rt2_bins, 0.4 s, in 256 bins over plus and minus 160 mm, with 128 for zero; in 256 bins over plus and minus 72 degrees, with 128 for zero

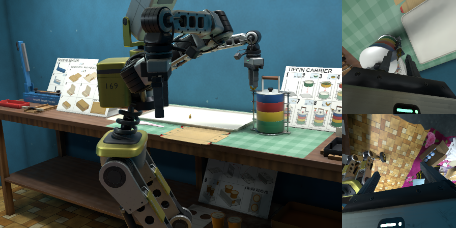R 160 -554 1116, 0 0 -100, 0 -100 0, 110. L 475 388 1000, 0 0 -100, -30 95 0, 37. Base. Camera 279 -1590 1349, -9 97 -23, 100 8 -5

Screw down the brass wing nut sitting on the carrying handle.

0 128 128 128 128 128 128 0 128 128 133 128 128 219 170 128 128 128
